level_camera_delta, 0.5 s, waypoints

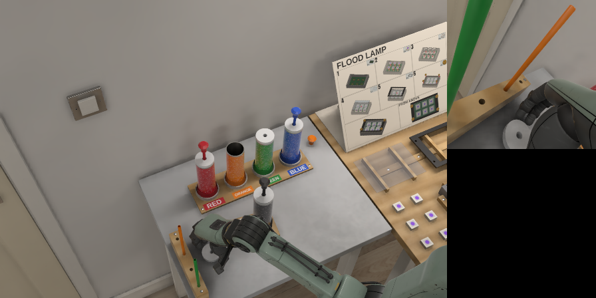R -65 1314 668, 0 100 0, -71 0 71, 59, tips 19 17 148, 31 95 150, 8 96 149, -13 48 80. Camera 1339, -2 79 61, 100 2 0

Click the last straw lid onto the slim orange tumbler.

R500502500500500500486t500506500i500490500m500492500r500500499
